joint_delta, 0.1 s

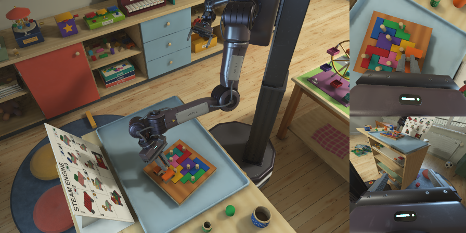R joints -1 51 -17 82 -75 36 158, 361 -205 127, 4 95 -30, 97 3 23, 110. L joints -5 26 39 77 -9 -108 -48, 229 625 80, -52 11 -85, 22 97 -1, 12. Torso joints 826. Base. Camera -67 1155 1036, 28 -62 -74, -93 -36 -5

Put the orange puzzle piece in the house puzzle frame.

L502501493483502515505494 B500500500
